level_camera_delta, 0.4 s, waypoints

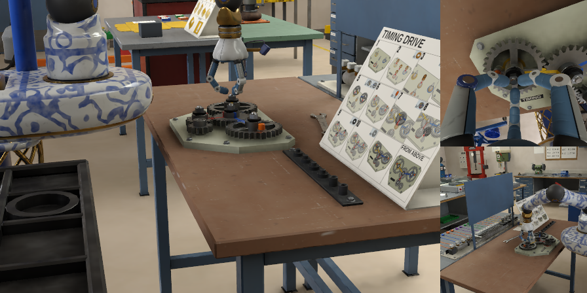R 20 379 1794, 0 100 0, -56 0 -83, 17, tips 0 -17 133, 16 7 133, -12 10 132. Base. Camera 452, -1 28 96, 100 3 0

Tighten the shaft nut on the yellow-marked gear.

R466427478500500500534t500482503i516510504m482508504 B500500500
